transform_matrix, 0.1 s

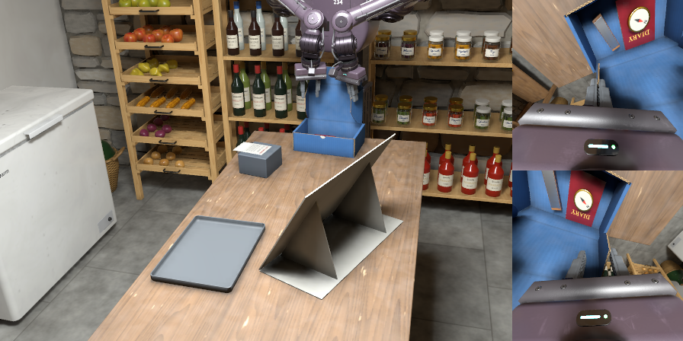R 379 23 1030, -21 -13 -97, 53 -85 0, 42. L 364 189 1031, -22 9 -97, -35 -93 0, 2. Base. Camera 2157 848 1694, -76 -47 -45, -49 87 -6
right matrix: 0.825 0.525 -0.209 0.379 0.509 -0.851 -0.129 0.023 -0.245 0.001 -0.969 1.030; gripper: 0.042
left matrix: 0.908 -0.355 -0.222 0.364 -0.344 -0.935 0.087 0.189 -0.238 -0.003 -0.971 1.031; gripper: 0.002
base: 0.000 0.000 0.000

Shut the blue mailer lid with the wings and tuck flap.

right matrix: 0.826 0.524 -0.208 0.379 0.509 -0.851 -0.127 0.023 -0.244 -0.001 -0.970 1.030; gripper: 0.056
left matrix: 0.909 -0.354 -0.221 0.364 -0.344 -0.935 0.087 0.189 -0.238 -0.003 -0.971 1.031; gripper: 0.000
